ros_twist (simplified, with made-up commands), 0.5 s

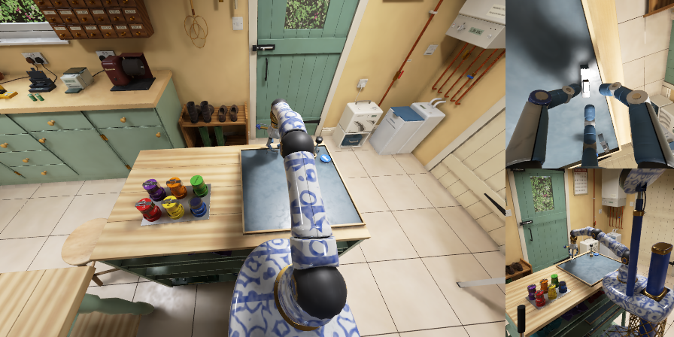R 738 -27 79, 16 -2 -99, 68 -73 12, 34, tips 0 -25 147, 22 12 147, -22 13 146. Base. Head -4 50. Camera 17 145 743, 64 -5 -76, -8 -100 0

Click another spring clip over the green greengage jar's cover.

twist: {linear: {x: -0.002, y: 0.003, z: -0.058}, angular: {x: 0.00, y: 0.00, z: 0.00}}
gripper: {position: 0.016}
thumb: {thumb_x: 0.000, thumb_y: 0.016, thumb_z: -0.001}
index: {index_x: -0.015, index_y: -0.008, index_z: 0.000}
middle: {middle_x: 0.016, middle_y: -0.009, middle_z: 0.001}
cmd_vel: {linear: {x: 0.000, y: 0.000}, angular: {z: 0.000}}
head: {pan: 0.00, tilt: 0.00}
